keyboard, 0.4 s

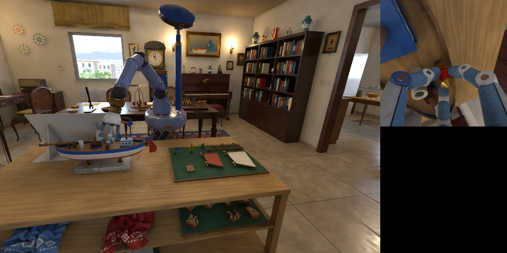R -404 348 809, -21 93 -30, -52 -37 -77, 15, tips 0 -14 145, 15 8 145, -14 8 146. Base. Camera 507, 1 31 95, 100 -2 0

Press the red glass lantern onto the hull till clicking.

> f8 x15
